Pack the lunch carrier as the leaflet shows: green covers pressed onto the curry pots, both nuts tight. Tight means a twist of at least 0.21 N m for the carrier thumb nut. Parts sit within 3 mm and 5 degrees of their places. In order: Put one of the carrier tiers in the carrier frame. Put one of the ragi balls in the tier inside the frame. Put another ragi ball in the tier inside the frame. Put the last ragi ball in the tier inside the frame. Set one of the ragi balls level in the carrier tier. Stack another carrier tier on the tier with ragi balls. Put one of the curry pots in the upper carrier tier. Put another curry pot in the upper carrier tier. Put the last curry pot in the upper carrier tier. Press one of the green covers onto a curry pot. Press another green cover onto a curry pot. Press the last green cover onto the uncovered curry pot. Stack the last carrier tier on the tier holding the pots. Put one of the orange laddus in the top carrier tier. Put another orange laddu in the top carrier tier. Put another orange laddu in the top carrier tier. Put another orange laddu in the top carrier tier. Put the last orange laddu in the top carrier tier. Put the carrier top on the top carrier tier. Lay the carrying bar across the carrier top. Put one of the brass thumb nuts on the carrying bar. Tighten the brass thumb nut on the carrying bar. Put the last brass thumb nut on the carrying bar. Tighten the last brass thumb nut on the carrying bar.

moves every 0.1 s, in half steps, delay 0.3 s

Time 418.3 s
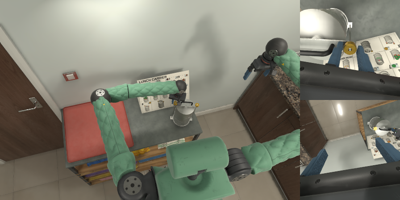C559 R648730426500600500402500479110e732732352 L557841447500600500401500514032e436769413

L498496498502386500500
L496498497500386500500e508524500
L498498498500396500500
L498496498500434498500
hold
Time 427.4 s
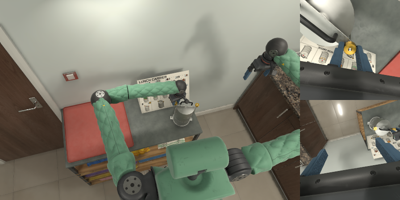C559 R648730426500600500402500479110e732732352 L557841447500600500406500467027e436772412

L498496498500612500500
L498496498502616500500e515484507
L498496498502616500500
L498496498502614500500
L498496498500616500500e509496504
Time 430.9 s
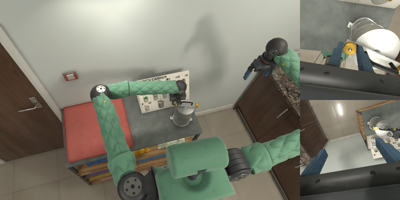C559 R648730426500600500402500479110e732732352 L557840447500600500597500524031e437760414

L498494498500384500500e508514502
L496498497500384500500
L498496498500386500500e513508505
L499500496500386500500
L500496498500386500500
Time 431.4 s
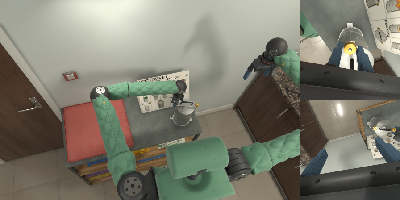C559 R648730426500600500402500479110e732732352 L557840447500600500530500595031e436763414

L498494498500386500500
L496498497500384500500e510518502
L496498497500384500500
L498496498500386498500
L499498496500384498500e510520502
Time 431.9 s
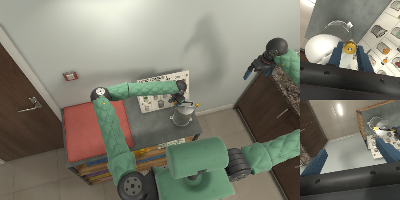C559 R648730426500600500402500479110e732732352 L557840447500600500443500582031e436766413

L499496496500384500500
L498496498500386500500
L498498498500386500500e508528500
L498498498500388500500
L498498498500386500500e506522499
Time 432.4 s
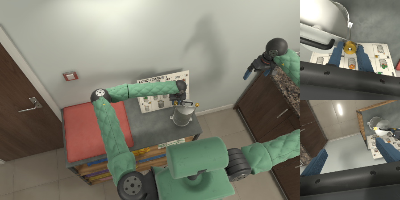C559 R648730426500600500402500479110e732732352 L557840447500600500400500494031e436769413

L497498495500386500500
L498496498502414500500
L498498498502456500500
hold
hold
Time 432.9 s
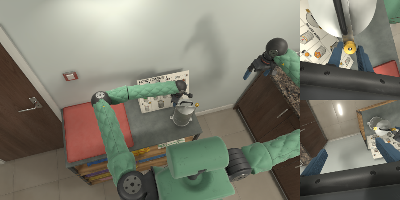C559 R648730426500600500402500479110e732732352 L557840447500600500460500408031e436775412

L499496496500502498494
hold
L498498498500500500500
L498498498e513494507
Le511494506
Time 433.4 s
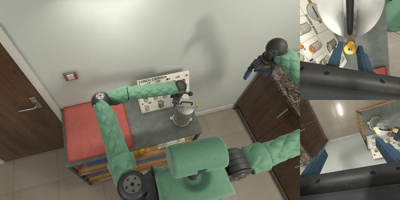C559 R648730426500600500402500479110e732732352 L557840447500600500470500405031e435776412

L498498498500528500500
L498498498500572500500
L498498498500604500500e511486506
L498498498500614500500
L498496498500616500500
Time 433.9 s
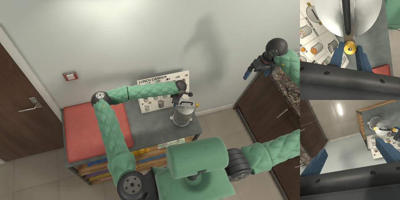C559 R648730426500600500402500479110e732732352 L557840447500600500465500407027e436775412

L498496498500614500497e511484506
L498496498500616500509
L498496498500614500500
L499496496500614500490e509492504
L498496498500616500500
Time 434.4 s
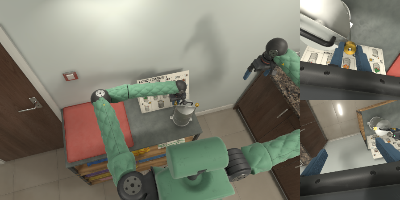C559 R648730426500600500402500479110e732732352 L557841447500600500401500487026e436771413

L498496498500614500509e513482507
L498498498500616500490
L498498498500614500500
L498496498500614500500e509496504
L498496498502614500500
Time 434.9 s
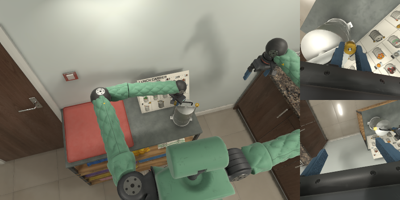C559 R648730426500600500402500479110e732732352 L557841447500600500437500578026e436766413

L498496498500616500514e509490504
L498496498500616500500
L498496498500468500500
L499498496502418500486
hold
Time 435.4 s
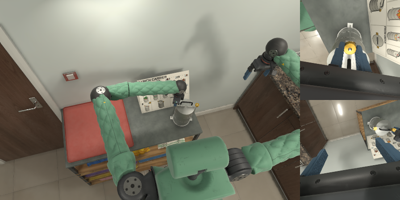C559 R648730426500600500402500479110e732732352 L557841447500600500524500597025e437763414

hold
hold
hold
L496498497500502500505
hold
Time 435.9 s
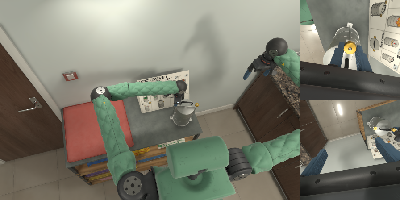C559 R648730426500600500402500479110e732732352 L557840447500600500509500600027e437764414

L496498497500500500500
hold
L498498498500478500500
L501496496500440498500
L501496496500410498500e508518502
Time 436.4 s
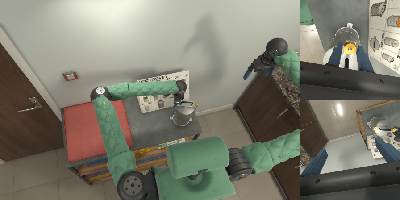C559 R648730426500600500402500479110e732732352 L557841447500600500509500600032e436764413

L498496498500398500500
L498496498498396500500
L499498496498396500500e510518502
L496498497500398500500
L498496498500396500500
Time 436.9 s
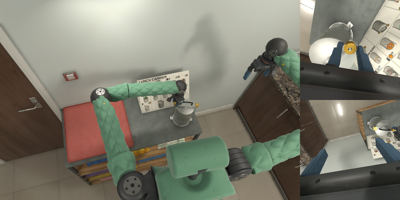C559 R648730426500600500402500479110e732732352 L557840447500600500448500585032e436767413

L499498496500396500500
L498498498500396500500e510518502
L496498497500400500500
L498496498500398500500
L498496498500398500500
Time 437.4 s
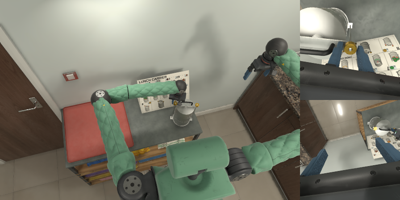C559 R648730426500600500402500479110e732732352 L557841447500600499401500511032e436772412

L498498498500398500500e510522500
L496498497500398500500
L499498496500398500500
L499498496500420500500e510522500
L498496498500458500500
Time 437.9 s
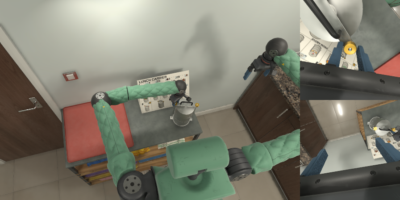C559 R648730426500600500402500479110e732732352 L557841447500600499431500428032e435776412

hold
hold
hold
L499498496500500500468
hold
hold
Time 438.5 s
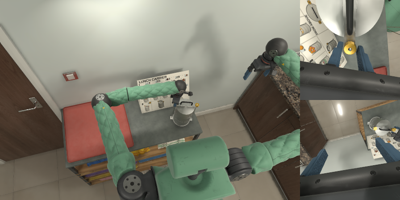C559 R648730426500600500402500479110e732732352 L557841447500600499469500405032e435779411

L498496498
hold
hold
L498496498502524500500
L498496498502568500500
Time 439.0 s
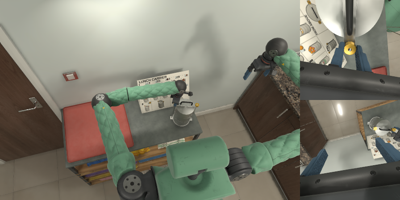C559 R648730426500600500402500479110e732732352 L557841447500600499470500405025e435779411

L498496498502602500500e511478508
L498496498502612500500
L498496498502614500500
L498496498502616500500e509484506
L498496498500614500500
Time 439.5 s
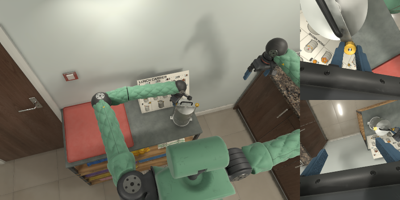C559 R648730426500600500402500479110e732732352 L557841447500600500428500431025e436777412

L498496498500616500500e509482506
L498496498500616500500
L498496498500614500500e509484506
L498496498500614500500
L498496498500614500500e511486506
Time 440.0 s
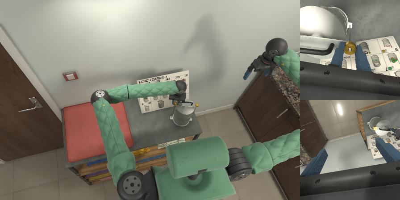C559 R648730426500600500402500479110e732732352 L557841447500600500404500527025e436771412

L500496498500616500500
L500496498500616500500e515486507
L500496498500614500500
L500496498500616500500
L500496498500614500500e509494504
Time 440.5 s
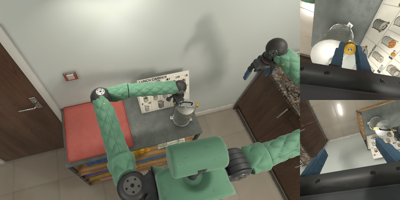C559 R648730426500600500402500479110e732732352 L557841447500600500471500596025e436767413

L501496496500614500500
L501496496500616500500e509490504
L499496496500614500500
L499496496500616500500e511492506
L499496496500616500500
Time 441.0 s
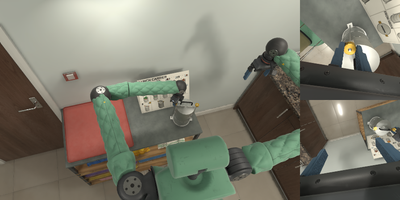C559 R648730426500600500402500479110e732732352 L557841447500600500566500575025e437763414

L499496496500614500500e509498504
L499496496500616500500
L499496496500616500500e511494504
L499496496500616500500
L499496496500592500500e509496504
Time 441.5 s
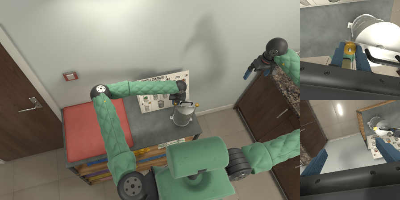C559 R648730426500600500402500479110e732732352 L557841447500600500598500482025e437760414

L499496496500548500500
hold
hold
L499496496500500500514
L499496496500500500507
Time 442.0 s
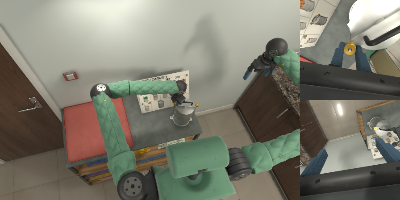C559 R648730426500600500402500479110e732732352 L557841447500600500563500422025e438758414

hold
hold
L496498499500492500500
L496498499500456500500
L498496498500418500500e509512504
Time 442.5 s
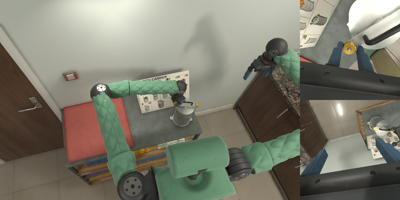C559 R648730426500600500402500479110e732732352 L557841447500600500562500422032e438758414

L498496498500396500500
L498496498500392500500
L498494498500390500500e508510502
L499498496500392500500
L499498496500390500500
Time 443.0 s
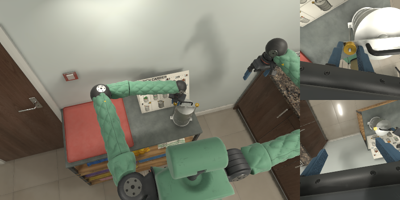C559 R648730426500600500402500479110e732733352 L557841447500600500595500469032e437759414

L499502496500392500500e506522501
L498494498500392500500
L498494498500392500500e511508504
L496500497500392500500
L498496498500398500500
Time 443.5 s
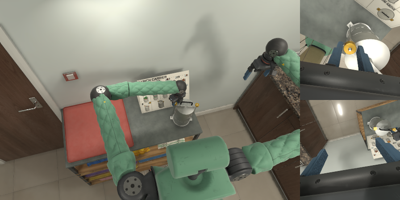C559 R648730426500600500402500479110e732732352 L557841447500600500579500561032e437762414

L498494498500436500500
L499498496500474500500
hold
hold
L498498498500502500468
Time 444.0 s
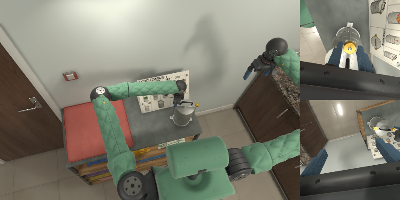C559 R648730426500600500402500479110e732732352 L557841447500600500514500599032e436764413

hold
hold
hold
L498496498502506500500
L498496498502536500500
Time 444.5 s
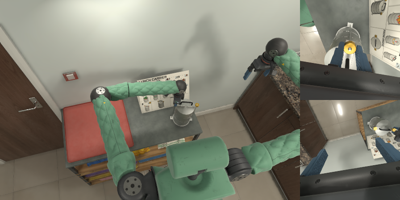C559 R648730426500600500402500479110e732732352 L557841447500600500514500599025e436765413

L498496498500566500500e511496504
L498496498500568500500
L498496498500554500500
L498496498500546500500
L498496498500542500500e509498504
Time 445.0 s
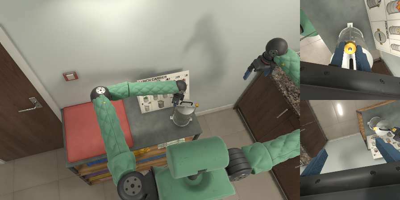C559 R648730426500600500402500479110e732732352 L557841447500600500543500590025e437764414

L498496498500542500500
L498496498500542500500
L498496498502544500500
L498496498502544500500
L498496498500542500500e509496504
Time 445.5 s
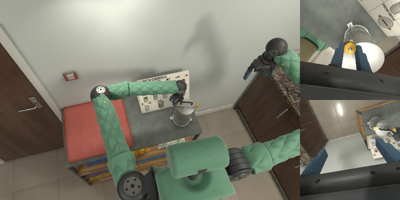C559 R648730426500600500402500479110e732732352 L557841447500600500575500566025e437762414

L498496498500544500500
L498496498500544500500
L498496498500542500500
L498496498500532500500
L498496498500498500500
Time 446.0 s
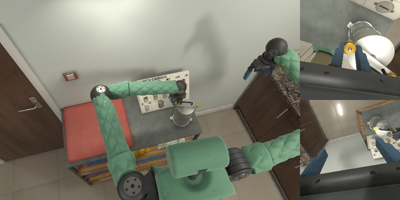C559 R648730426500600500402500479110e732732352 L557841447500600500594500533025e437761414

hold
hold
hold
hold
L498496498500514500500
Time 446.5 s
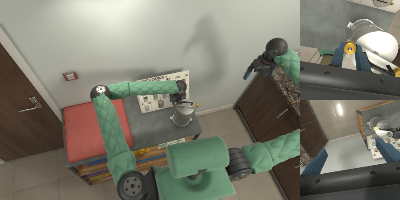C559 R648730426500600500402500479110e732732352 L557841447500600500597500522025e437761414

L498496498500528500500
L498496498500524500500
hold
hold
L498496498500502500514
L498496498500502500506
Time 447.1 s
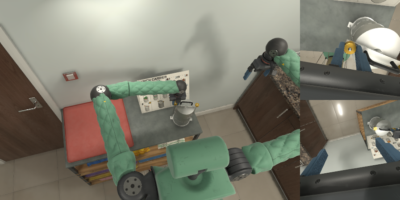C559 R648730426500600500402500479110e732732352 L557841447500600500599500511025e437761414

hold
L499498496
hold
hold
hold
hold
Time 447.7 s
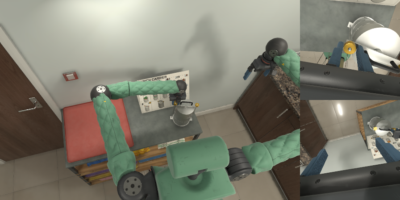C559 R648730426500600500402500479110e732732352 L557841447500600500600501509031e437761414

L498486498
L498472498
L496454497e507478504
L495440495e505466503
L487422493
L478416489
L456422485
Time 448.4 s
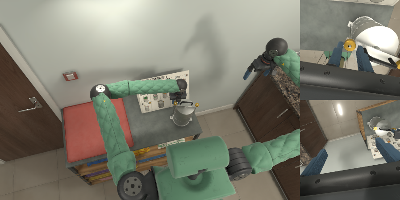C559 R648730426500600500402500479110e732732352 L557836447499600500600501509031e437758414

L437442479
L419460476e437484469
L413478475e430488464
L421492476500500500500
L433498479
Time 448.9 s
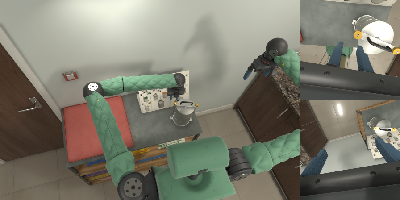C559 R648730426500600500402500479110e732732352 L551819445500600500600500509031e428748410

L452496484
L468498488
L483498493
hold
hold
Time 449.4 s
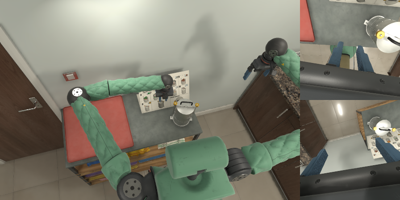C559 R648730426500600500402500479110e732732352 L532816440500600500600500509031e411746400

hold
hold
hold
hold
hold
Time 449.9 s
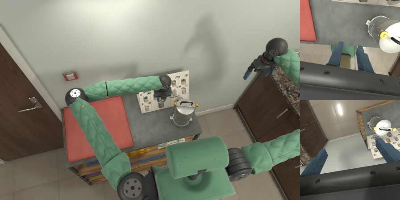C559 R648730426500600500402500479110e732732352 L529816439500600500600500509031e409747399

hold
hold
hold
hold
hold
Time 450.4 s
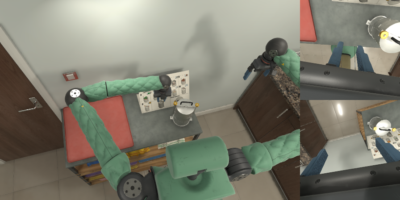C559 R648730426500600500402500479110e732732352 L529816439500600500600500509031e409747399

hold
hold
hold
hold
hold
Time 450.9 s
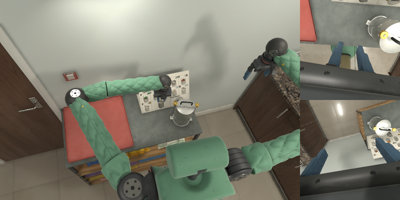C559 R648730426500600500402500479110e732732352 L529816439500600500600500509031e409747399

done
